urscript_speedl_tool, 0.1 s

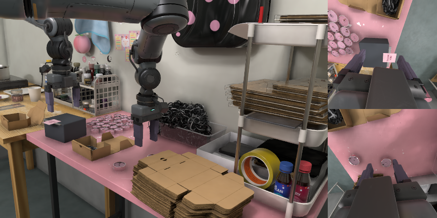R -47 343 856, 0 100 0, 67 0 74, 58. L -365 276 1001, 0 100 0, -66 0 -75, 94. Base. Camera 415, 1 27 96, 100 -3 0

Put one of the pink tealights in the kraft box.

speedl(in_tool([-0.057, 0.034, 0.105, 0.00, 0.00, 0.00]), a=5) # right
rq_move(97) # right
speedl(in_tool([0.000, 0.000, 0.000, 0.00, 0.00, 0.00]), a=5) # left
rq_move(0) # left
set_base([0.000, 0.000, 0.00])
